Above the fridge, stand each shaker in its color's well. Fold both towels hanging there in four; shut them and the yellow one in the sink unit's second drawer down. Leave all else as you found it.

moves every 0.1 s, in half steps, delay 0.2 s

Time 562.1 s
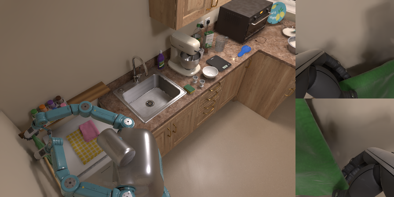C549 R277812448469590531423495436022t515527624i521565625m504564625e375780477 L307812412468588535577503563019t516472624i521438626m504439626e378780348

Rt500504500i500496500m500495500 Lt500495500m500507499
Rt500505500i500495500m500494499 Lt500498500i500504499m500503499
Rt500506500i500494500m500499499 Lt500492498i500508498m500505498
Rt500502500i500493500 Lt500487497i499511497m500507497
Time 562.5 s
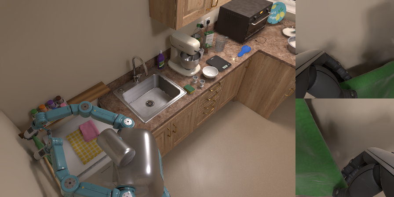C549 R277812447468590531423495436017t515530625i521562626m504562626e375780477 L306812411468588535577503563015t515471625i521440627m504442627e378779348

Rt500507498i500495498m500495498 Lt501484496i499513496
Rt501512497i500491497m500492498 Lm500508497
Rt501517495i499489495m500491497 Li499513496
Ri499489496
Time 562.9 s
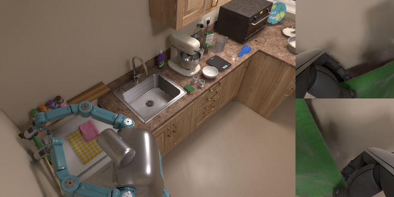C549 R277812447468590531423495436016t515530625i521561627m504562626e375780477 L306812411468588535577503564014t515470625i522440627m504443627e378779348

Lm501508496
Rm501492498 Li499514495
Lt501484495
hold
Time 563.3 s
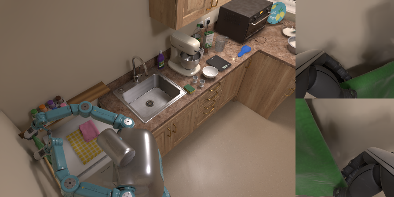C549 R277812447468590531423495436015t515531625i521561626m503562626e375780477 L306812411468588534577503564014t515470625i522440627m504443627e378779348

hold
hold
hold
hold
